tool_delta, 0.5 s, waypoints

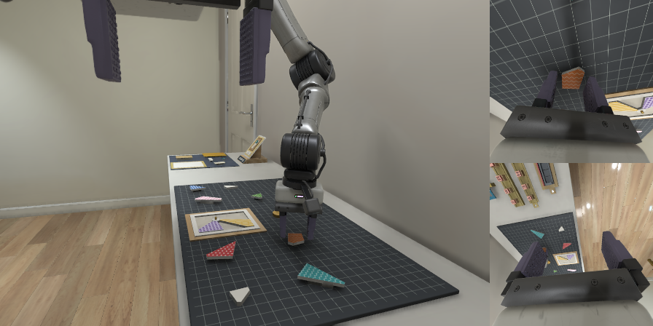R -45 -24 217, 0 100 0, -96 0 -28, 94. L 115 273 544, 0 100 0, -99 0 15, 46. Base. Camera 314, 0 22 97, 100 -1 0

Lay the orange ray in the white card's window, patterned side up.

R500500500 L500500509500500500497 B500500500
